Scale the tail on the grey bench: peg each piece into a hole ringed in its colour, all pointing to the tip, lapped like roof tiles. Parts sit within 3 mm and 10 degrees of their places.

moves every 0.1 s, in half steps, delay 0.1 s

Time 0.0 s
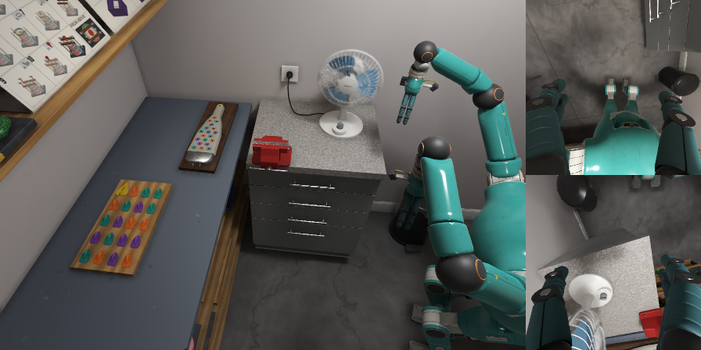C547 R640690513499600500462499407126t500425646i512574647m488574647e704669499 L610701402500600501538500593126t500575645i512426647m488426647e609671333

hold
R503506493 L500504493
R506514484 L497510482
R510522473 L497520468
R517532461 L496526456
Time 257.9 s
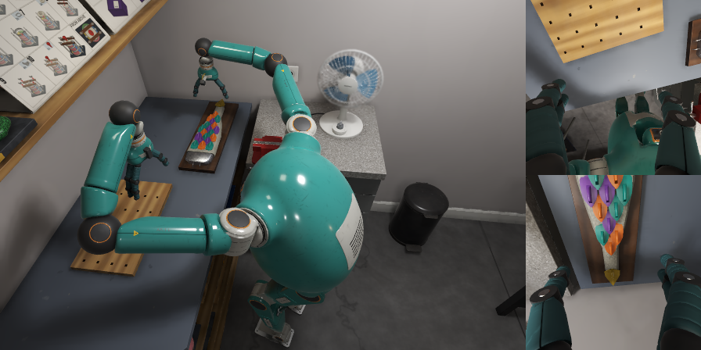C547 R441706571497599510401495516126t500427646i512573647m488573646e514661550 L413681418499600501545500589126t500575645i512426647m488426647e408658352

R493486466
R497490478
hold
hold
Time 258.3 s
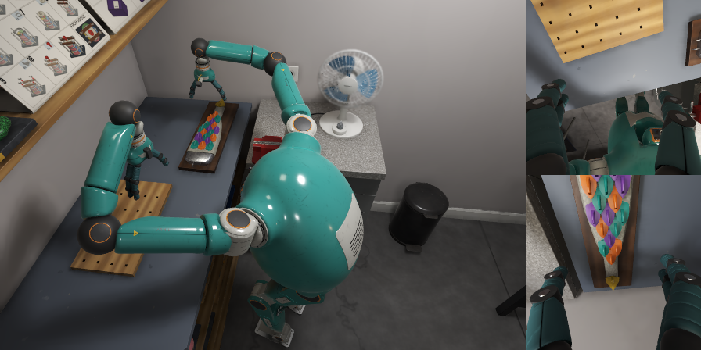C547 R439702562497599510401495516126t500425645i512574646m488574647e513660549 L413681418499600501545500589126t500575645i512426647m488426647e408658352

hold
R500500500
hold
hold
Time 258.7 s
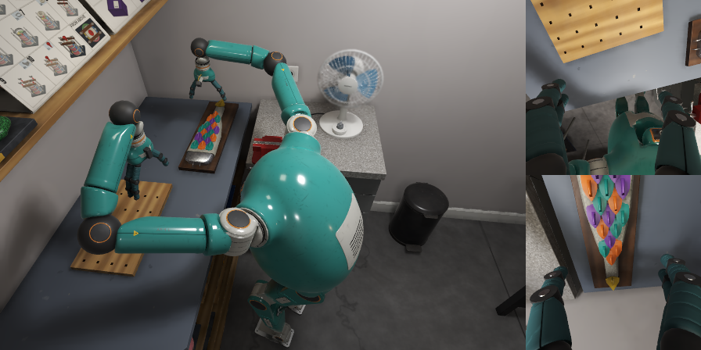C547 R439702562497599510401496516126t500425645i512574646m488574647e513660549 L413681418499600501545500589126t500575645i512426647m488426647e408658352

hold
hold
hold
hold
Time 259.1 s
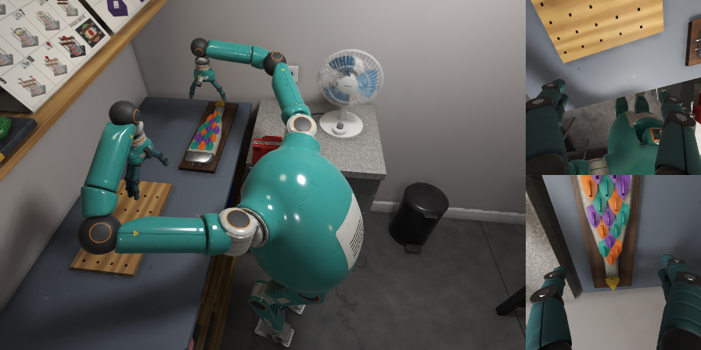C547 R439702562497599510401496516126t500425645i512574646m488574647e513660549 L413681418499600501545500589126t500575645i512426647m488426647e408658352

hold
hold
hold
hold
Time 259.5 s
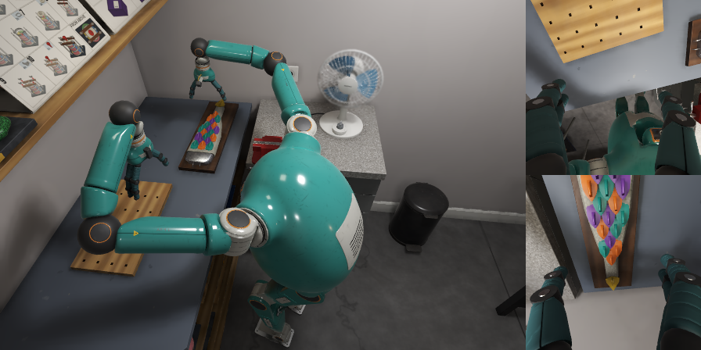C547 R439702562497599510401496516126t500425645i512574646m488574647e513660549 L413681418499600501545500589126t500575645i512426647m488426647e408658352

done
